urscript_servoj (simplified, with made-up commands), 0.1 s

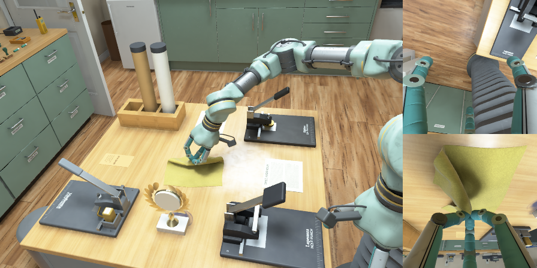R joints 25 77 -38 93 -142 72 155, 465 -603 51, 36 -23 -90, 88 42 24, 0, tips 0 -8 144, 6 6 144, -4 2 143. L joints 106 12 -93 97 -108 107 -40, 453 -10 268, 0 0 -100, 0 -100 0, 142, tips 0 82 147, 71 -41 147, -71 -41 147. Torso joints 480. Camera 795 100 756, -37 -70 -61, -85 52 -8
right: servoj([0.4439, 1.3517, -0.6620, 1.6262, -2.4792, 1.2598, 2.7042])
right: rq_move(255)
right: set_thumb([0.000, -0.008, 0.144])
right: set_index([0.006, 0.006, 0.144])
right: set_middle([-0.004, 0.002, 0.143])
left: servoj([1.8582, 0.2161, -1.6306, 1.6890, -1.8896, 1.8689, -0.7034])
left: rq_move(0)
left: set_thumb([0.000, 0.082, 0.147])
left: set_index([0.071, -0.041, 0.147])
left: set_middle([-0.071, -0.041, 0.147])
set_torso([0.480])

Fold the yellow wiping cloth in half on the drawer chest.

right: servoj([0.4764, 1.2934, -0.6787, 1.6220, -2.5459, 1.3031, 2.7148])
right: set_thumb([0.000, -0.002, 0.141])
right: set_index([-0.001, -0.001, 0.138])
right: set_middle([0.001, -0.001, 0.139])
